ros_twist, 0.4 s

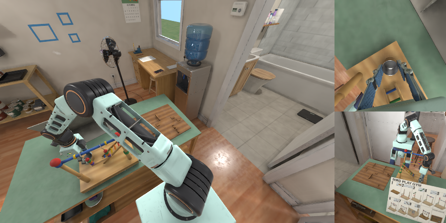R 482 374 72, -1 1 -100, 97 -24 -1, 48. Base. Camera -10 94 751, 61 -36 -70, -50 -87 0

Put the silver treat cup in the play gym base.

twist: {linear: {x: -0.001, y: 0.001, z: -0.020}, angular: {x: 0.00, y: 0.00, z: 0.00}}
gripper: {position: 0.037}
cmd_vel: {linear: {x: 0.000, y: 0.000}, angular: {z: 0.000}}
